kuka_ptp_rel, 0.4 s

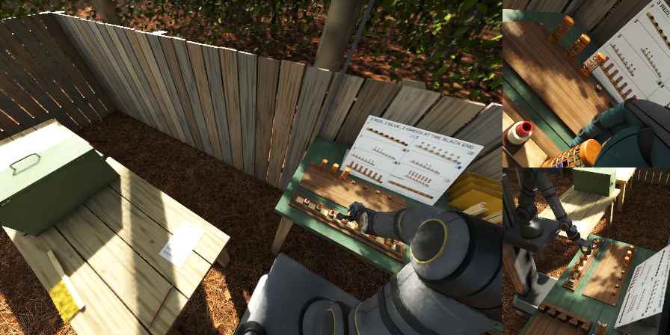R joints -9 15 -11 137 -17 -12 17, 447 3 80, 3 0 -100, 100 0 3, 17, tips 13 23 104, 20 52 105, 6 53 105. Torso joints 578. Base. Camera 5 198 725, 54 33 -77, 52 -86 0

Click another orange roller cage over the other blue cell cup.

PTP_REL {A1 -0.54, A2 2.07, A3 -0.52, A4 -0.14, A5 0.86, A6 -1.87, A7 -0.50}
GRIP(2.2)
